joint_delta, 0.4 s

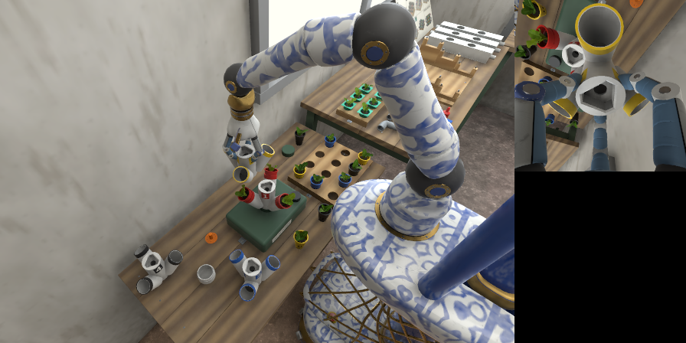R joints -28 28 -15 99 8 54 10, 512 135 343, 1 0 -100, 100 1 1, 46, tips 0 -32 146, 26 16 145, -27 16 145. Torso joints 575. Base. Camera 71 555 980, 44 -47 -77, -75 -66 -3

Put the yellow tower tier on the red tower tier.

R508434497640494424477485t500525490i472484484m529481483 B500500500
